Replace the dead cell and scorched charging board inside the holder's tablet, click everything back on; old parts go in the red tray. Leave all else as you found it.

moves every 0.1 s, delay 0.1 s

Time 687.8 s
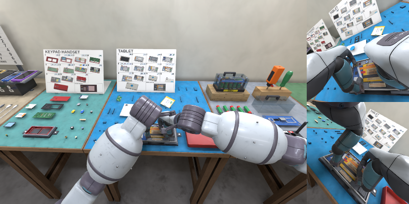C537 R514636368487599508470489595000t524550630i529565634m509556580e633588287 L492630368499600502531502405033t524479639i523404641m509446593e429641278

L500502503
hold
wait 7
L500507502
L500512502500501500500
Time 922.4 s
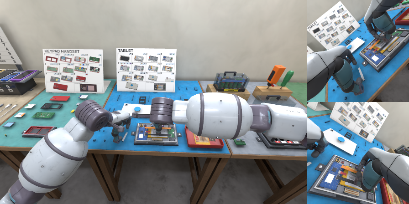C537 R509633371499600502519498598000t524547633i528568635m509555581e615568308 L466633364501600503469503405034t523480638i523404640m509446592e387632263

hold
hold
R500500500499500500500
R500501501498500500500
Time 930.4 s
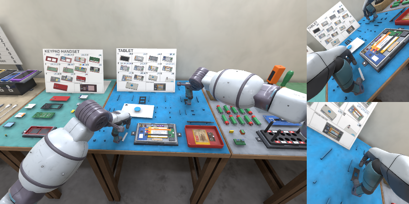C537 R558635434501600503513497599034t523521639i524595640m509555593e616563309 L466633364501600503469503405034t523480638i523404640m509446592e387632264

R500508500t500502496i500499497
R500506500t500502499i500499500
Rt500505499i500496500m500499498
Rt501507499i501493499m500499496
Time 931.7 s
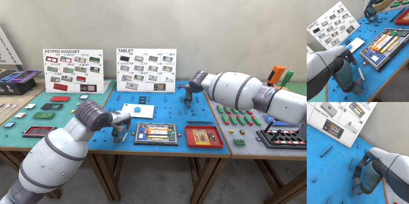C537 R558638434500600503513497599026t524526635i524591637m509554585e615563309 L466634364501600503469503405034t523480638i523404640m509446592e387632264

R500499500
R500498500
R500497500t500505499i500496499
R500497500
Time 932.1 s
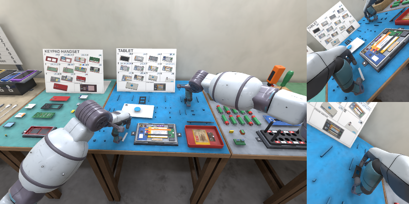C537 R558637433500600503513497599026t525526633i525591635m509554585e616563309 L466634364501600503469503405034t523480638i523404640m509446592e387632263

R500495500
R500493500
R500490500
R500489500
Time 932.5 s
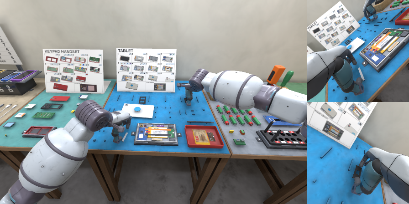C537 R558635433501600503513497599026t524527633i525591635m509554585e616562309 L466634364501600503469503405034t523480638i523404640m509446592e387632263

R500492500
hold
R500500500
hold
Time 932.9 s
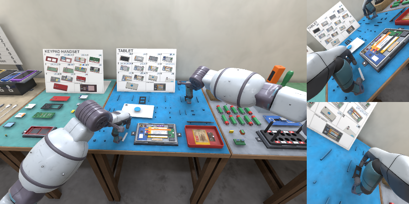C537 R558632433501600503513497599026t524527633i525591635m509554585e616561309 L466634364501600503469503405034t523480638i523404640m509446592e387632264

R500498499
R498491495
R494485488500499500500
R487488473e515492492
R481496460499499500500e518494489
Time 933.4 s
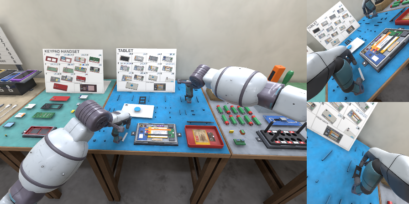C537 R557628430500600503512497599026t524527633i525591635m509554585e620559307 L466634364501600503469503405034t523480638i523404640m509446592e387632263

R478500453499499500500
R477500452
R477501452499499500500e514501489
R478501452498498500500e512499491
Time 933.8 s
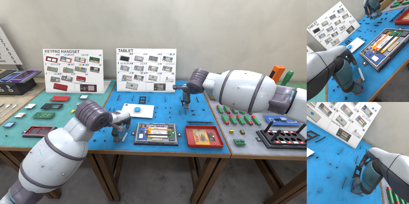C537 R548628413500600503511497599026t524527633i525591635m509554585e626559302 L466634364501600503469503405034t523480638i523404640m509446592e387632264

R477501452e510500492
R477501452498499500500e508502493
R477501452e505502495
R477501452498499500500e504503496
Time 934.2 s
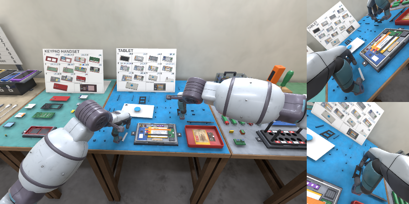C537 R539628393500600503509497600026t524527633i525591635m509554585e631559299 L466634364501600503469503405034t523480638i523404640m509446592e387632264

R477501453499498500500e501503498
R478501455e500504499
R482503462e499504500
R486506471498499500500
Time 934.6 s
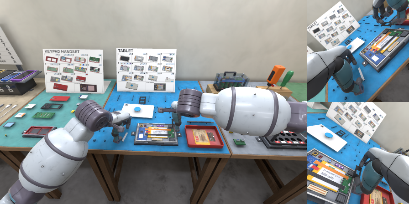C537 R529628373500600503508497600026t524527633i525591635m509554585e632561297 L466634364501600503469503405034t523480638i523404640m509446592e387632264

R492510484
R497513495
R500510500
hold
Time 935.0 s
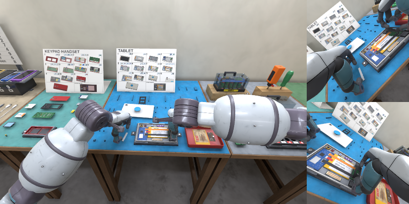C537 R525632365500600501507499600026t524527633i525591635m509554585e632564297 L466634364501600503469503405034t523480638i523404640m509446592e387632264

hold
hold
R500501500501500500500
R500503500
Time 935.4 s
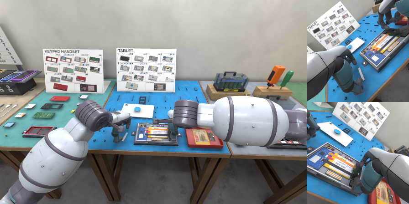C537 R525632365500600501507499600026t524527633i525591635m509554585e631564297 L466634364501600503469503405034t523480638i523404640m509446592e387632264

R500504500501500501500
R500504500
hold
R500501500t500503499i501496499
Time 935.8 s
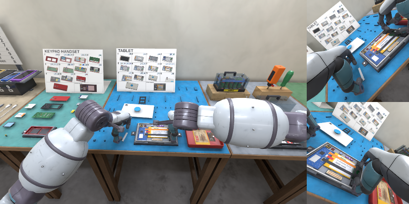C537 R525634365499600502507498600026t524527633i524591635m509554585e632565296 L466634364501600503469503405034t523480638i523404640m509446592e387632264

Rt500501500i500499500
Rt500499500i500501500
hold
Rt500498500
Rt500498500i500502501
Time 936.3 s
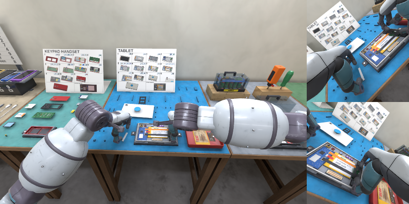C537 R525634365499600502507498600026t524526633i525592636m509554585e632565296 L466634364501600503469503405034t523480638i523404640m509446592e387632264

Rt500496503i499504504
Rt498496505i499504506m500500503
Rm500500506
Rt498498503i499503503m500500506
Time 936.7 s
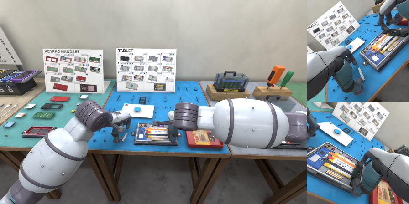C537 R525634365499600503507497600032t523522637i524594639m509554586e632565296 L466634364501600503469503405034t523480638i523404640m509446592e387632264

R500502500500501499500t501498502i499503502m500501505
R500498502501504499500t500497502i499504502
R500493502502506499500t499497502i499504502
R500494502i499503501
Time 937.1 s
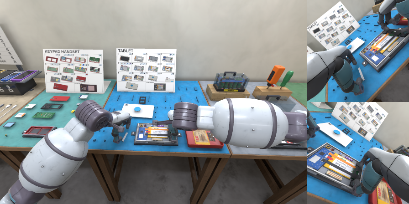C537 R525633365500600503509497600033t523521639i523595642m509554592e631565297 L466634364500600503469503405034t523480638i523404640m509446592e387632264

R500497500500502500500t500499500i500499499
Rt501500500
R500500500t502503496i501498497
Rt502506493i502495493
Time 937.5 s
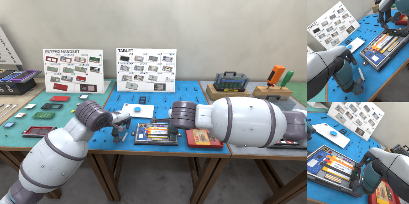C537 R525631366500600504513496599036t523519640i523596642m509555592e630565298 L466634364501600503469503405034t523480638i523404640m509446592e387632264

hold
Ri501495496
Rt500502499i500496499
Rt500502500i500496500
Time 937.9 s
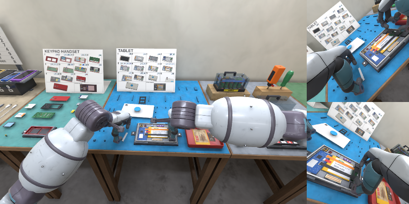C537 R525631366500600504513496599028t524525633i525591635m509555592e630565298 L466634364501600503469503405034t523480638i523404640m509446592e387632264

hold
Rt500503500
Rt500501500i500499500
Rt500504499i500497499m500500498
Rt500501500i500499500m500500501
R500504500e499498501
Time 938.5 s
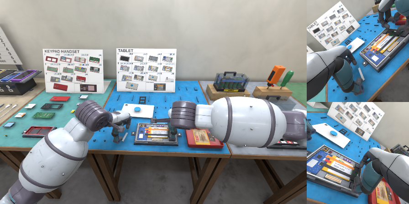C537 R525631366500600504513496599021t524529633i525586635m509555592e630565298 L466634364501600503469503405034t523480638i523404640m509446592e387632264

R500509500i500501501
R500509500
R500508500i500501500
R500507500500501500500
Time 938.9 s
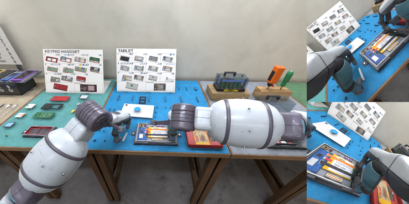C537 R525634366500600504513496599021t524529633i525586635m509555593e630566298 L466634364501600503469503405034t523480638i523404640m509446592e387632264

R500509500
R500511500500501499500
R501513500
R501514501t501499502i500500502
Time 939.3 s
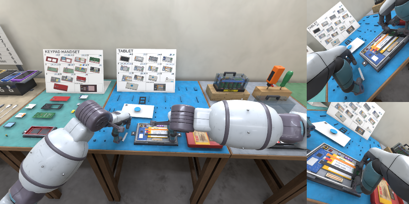C537 R525635366500600505514495599021t523530632i525588634m509555593e630567298 L466634364501600503469503405034t523480638i523404640m509446592e387632264

R501516501499501500500t501499502i500501501
Rt501502501i500498500m500500498
R501515501t501505500i500495499m500499496
R501509501500499499500t502506500i501494499
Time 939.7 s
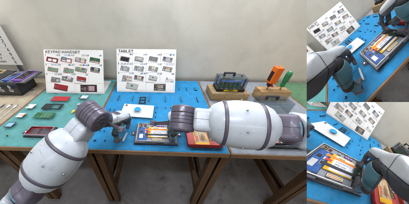C537 R525635367500600505515495599021t523530631i525588633m509555592e630567299 L466634364501600503469503405034t523480638i523404640m509446592e387632264

R501501501i501494500m500500496
R501496502500499499500m500500496e500493502
R500491502500499499500t500496502i499505502m500500504
R499488501
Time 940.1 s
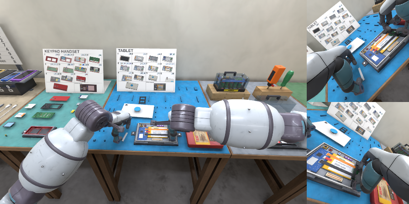C537 R525633366501600504513496599013t525535632i526582633m509554588e630565298 L466634364500600503469503405034t523480638i523404640m509446592e387632263

R500489499i499505502
R500494500
hold
hold
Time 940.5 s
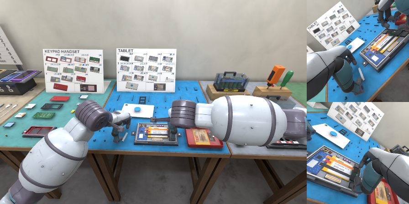C537 R525630366501600504513496599021t524529633i525587635m509554593e630564298 L466633364501600503469503405034t523480638i523404640m509446592e387632264

hold
R500500500
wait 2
R505491500t500496500i499503500 L501503498500498500500
R513481499t500493504i499507503 L501505496500496500500
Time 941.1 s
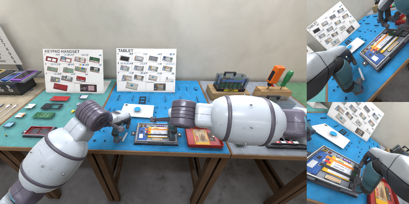C537 R525630366501600504513496599021t524529633i525587635m509554593e630564298 L466634364501600503469503405034t523480638i523404640m509446592e387632264

R527477498t496490509i498509508 L502506495500496500500
R538480497t496490514i497509512e530484475 L502506496500497500500
R542482497500500501500t498491515i498507515e533483470 L501507498499498500500
R540483497t503493511i499505510e529487470 L500508499t501498496i501502497
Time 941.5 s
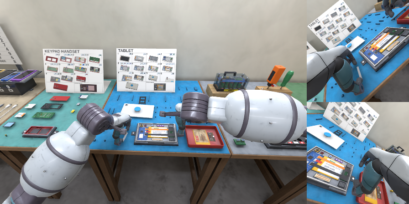C537 R535622365501600505513495599036t521519642i523597643m509554593e638559292 L467636363501600503474503403034t523480638i523404640m509446592e388634262

R532486497500500500500t503496506i500505506e523490475 L500506500t500498499i500502500
R523490498e516492482 L500503500t501495499i501504499m500500497
R513495499t500499501 L500503500t501493499i501506499m500501496
Rt499498500
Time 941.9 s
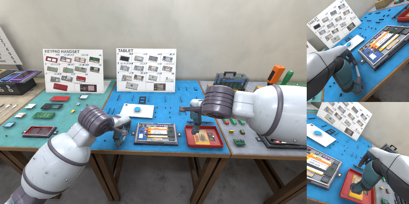C537 R549616364500600505513495599047t523512653i522605654m509554593e648554281 L467638362501600502475502403031t523478637i524406639m509446592e388634261

Lt500497499m500500496
Rt499499500 L500503500t500499500i500501500m500500496
Rt499500500 Lm500500496
L500504500m500499497
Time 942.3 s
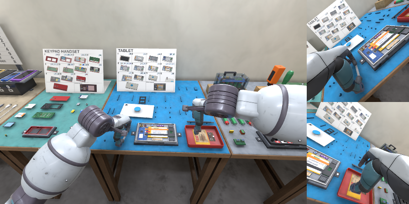C537 R550615364501600505513495599049t522510653i522605654m509554593e649554280 L467638362501600502475503403027t524475636i524408638m509446586e388634261

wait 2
L500503500
L500502500
L500501500
hold
L500500500
L500499500t500498499i500502499
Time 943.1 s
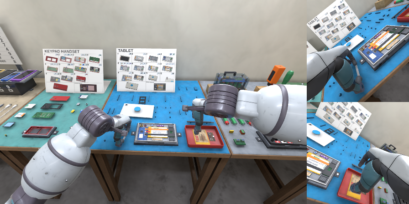C537 R550615364501600505513495599049t522511653i522605654m509554593e649554280 L467638362501600502475502403028t524475636i524408638m509445584e388634261

L500499500
L500497500
L500494500
L500491500t500497499i501503499m500500499
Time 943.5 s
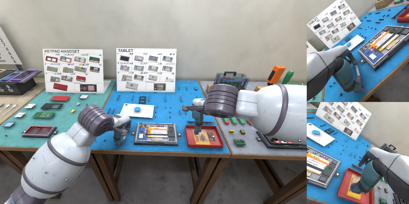C537 R550615364501600505513495599049t522511653i522605654m509554593e649554280 L467636362501600502475502403028t524475636i524408638m509445584e389634261

L500489500i501504499m500500498
L500489500t500496499m500499497
L500493500m500499497
hold
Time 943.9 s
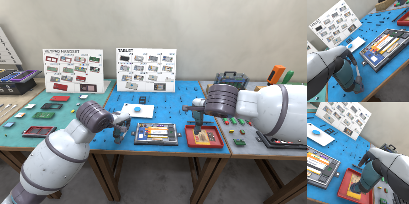C537 R550615364501600505513495599049t522511653i522605654m509554593e649554280 L467632362501600502475502403028t524475635i525408638m509444581e389633263

Lm500500498
hold
L501498501
L504491501501499500500
L510485502501497500500
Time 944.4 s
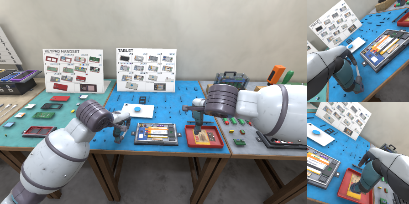C537 R550615364501600505513495599049t522511653i522605654m509554593e649554280 L467632362501600502475502403028t524475635i525408638m509444579e389633264

L524488505500493501500
L538496508500489501500
L545500509501487501500
L543501508501487501500
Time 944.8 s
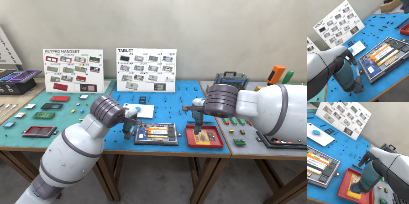C537 R550615364501600505513495599049t522511653i522605654m509554593e649554280 L479628365500600503487503401028t524475635i525408638m509444579e399634271

L534504506501490501500
L523507504501493500500
L511511502
L504512500
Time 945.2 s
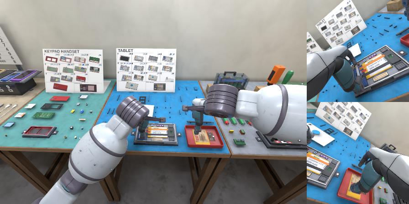C537 R550615364501600505513495599049t522511653i522605654m509554593e649554280 L491630367499600504500504400028t524475635i525408638m509444579e414637277

hold
L500503500
hold
hold
L499500500500500499500
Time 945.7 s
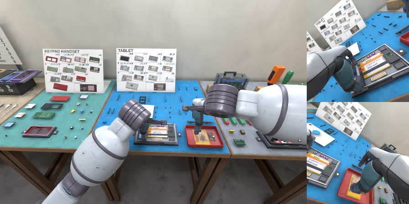C537 R550615364501600505513495599049t521511653i522605654m509554593e649554280 L492633367499600504500504400028t524475635i525408638m509444579e415638276

L499500500500499498500
L500501500500499497500
hold
L500501499499500498500
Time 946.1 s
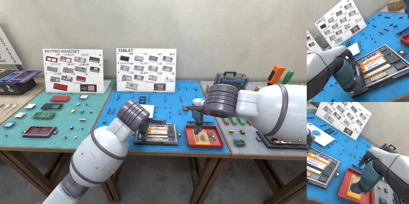C537 R550615364501600505513495599049t521511653i522605654m509554593e649554280 L492633367502600504501504400028t524475635i525408638m509444579e415639275

L499501499499499498500
L499503500
L500504500500500499500
hold
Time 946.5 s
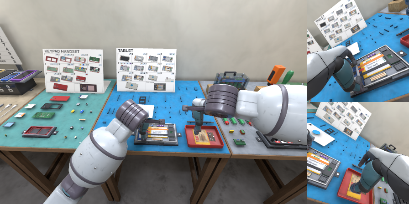C537 R550615364501600505513495599049t521511653i522605654m509554593e649554280 L491633367504600503502503400028t524475635i525409637m509444579e415640274

Lt500497499i500503499
Lt500499500i500501500
Lt500500501i500500501
L500497500t500501502i500499502e497497503
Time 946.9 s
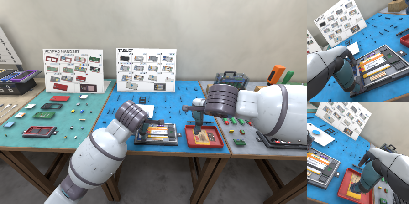C537 R550615364501600505513495599049t521511653i522605654m509554593e649554280 L492634367505600503502503400028t523475635i524409637m509444579e415640273

L500494500t499501502i499499503
L500495500t500502503i500498502m500501502
Lt499502502i499498501m500501507
Lt500502501i500498500m500502509
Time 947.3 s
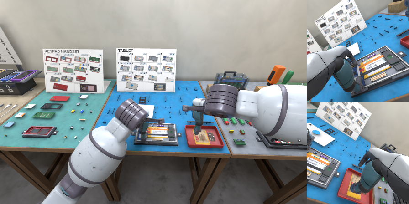C537 R550615364501600505513495599049t522511653i522605654m509554593e649554280 L492632367505600503502503400030t523477638i524407640m509445579e414639275

Li499498500m500501509
L500500501500501501500t501502500m500500507
L500499501501503503500t500501500
L499498501501505505500m499499503
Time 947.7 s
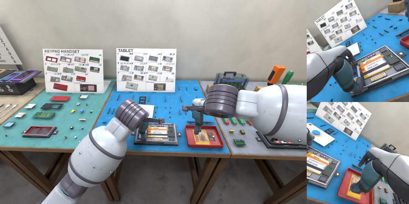C537 R550615364501600505513495599049t521511653i522605654m509554593e649554280 L492632367504600503501503400033t523479639i523405640m509446591e414638275

L499498501501504503500
hold
hold
Lt501498497i501501497
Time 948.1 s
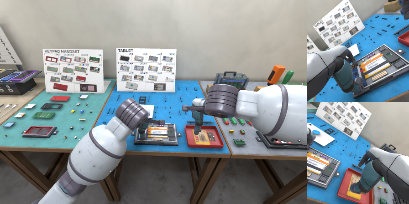C537 R550615364501600505513495599049t521511653i522605654m509554593e649554280 L491631367500600505496505400033t523479639i523405640m508445592e413638276

Lt501495495i501504495
Li501505495
Li501504498
Lt500498499i501504500
Li501505500
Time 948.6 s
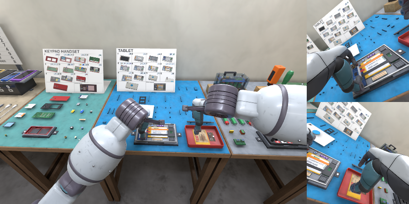C537 R550615364501600505513495599049t521511653i522605654m509554593e649554280 L491631367500600504496505400026t524474634i525409635m508445592e413638276

Li500505500
Lt500497500i500505500
Lt500495500i500505500
Li501505500
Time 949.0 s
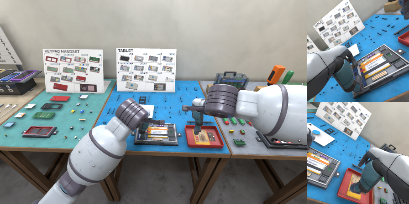C537 R550615364501600505513495599049t521511653i522605654m509554593e649554280 L491631367500600504496505400022t524473634i525415635m508445592e413638276

Lt500496500i501505500
Lt500497500i501505500
Lt500497500i500505500
Lt500497500i500505500
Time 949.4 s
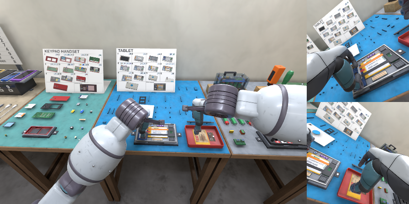C537 R550615364501600505513495599049t521511653i522605654m509554593e649554280 L491631367500600504496505400014t524467634i526421636m508445592e413638276

Lt500496500i500505500
Lt500496500i501505500
Lt500496500i501505500
Lt500496500i501505500
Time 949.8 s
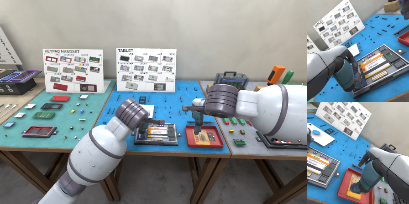C537 R550615364501600505513495599049t521511653i522605654m509554593e649554280 L491631367500600504496505400006t524463634i527427636m508445592e413638276

Lt500496500i501505500
Lt500495500i500505500
Lt500495500
Lt500495499
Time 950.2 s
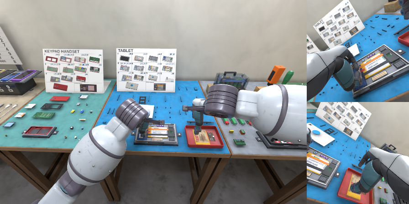C537 R550615364501600505513495599049t521511653i522605654m509554593e649554280 L491631367500600504496505400000t524459634i528433636m508445592e413638276

Lt500495499
L500504500t500495499
L500508500t500496500
L500510500500499501500t500496500
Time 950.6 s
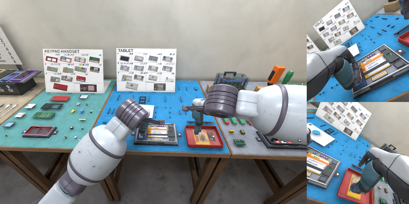C537 R550615364501600505513495599049t522511653i522605654m509554593e649554280 L491632367500600504496505400000t524453633i528434636m508446592e413638276

L500508500500498501500t500499499i500503498
L500508500500497500500t501498498i501504498m501500498
L500509500500497500500t501496498i501505498m501500496
L501511499500498500500t501495498i501506498
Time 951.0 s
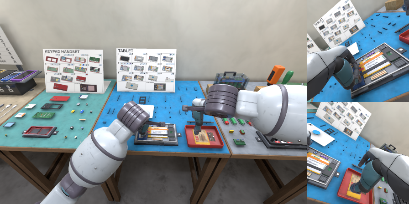C537 R550615364501600505513495599049t521511653i522605654m509554593e649554280 L491634368500600505499505400000t524452633i528435635m508446592e413639275

L501513499499498500500m500500496
L501515499499497501500m500500496
L501517499499497501500t501496499m500500496
hold
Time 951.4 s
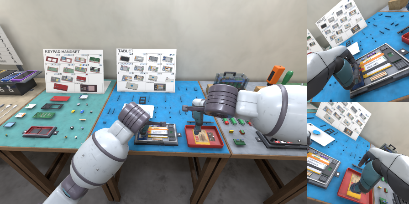C537 R550615364501600505513495599049t521511653i522605654m509554593e649554281 L491635368500600506503506400000t524451632i528435634m509445587e415639275

L500515499m500500496
L500509499498504501500
L500502500498507501500
L501497499499506501500m500500497
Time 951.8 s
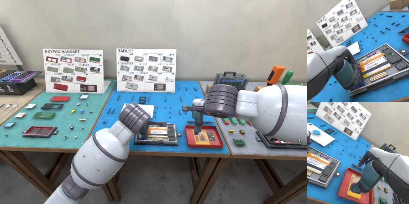C537 R550615364501600505513495599049t521511653i522605654m509554593e649554280 L491634368500600505501505400000t524451632i528435634m509445582e414639275

L501493499m500499497
L500489499500502500500
L500489500t501495498
L500494501
